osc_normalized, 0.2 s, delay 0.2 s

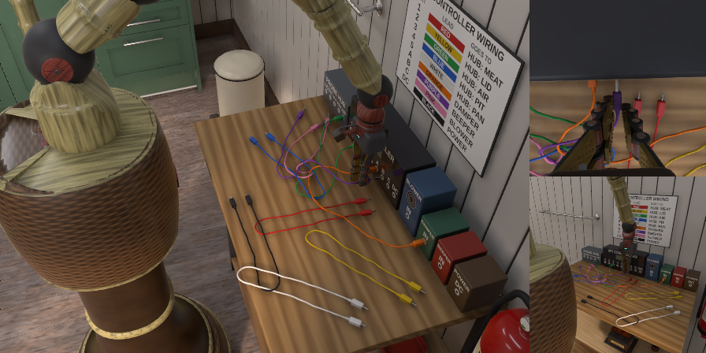R 674 -56 60, -1 0 -100, 2 -100 0, 12. Base. Camera 160 -952 1088, 19 68 -71, 96 -29 -3

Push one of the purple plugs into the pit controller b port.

[0.030, -0.002, -0.001, 0.000, 0.000, 0.000, 1.00, 0.000, 0.000, 0.000]
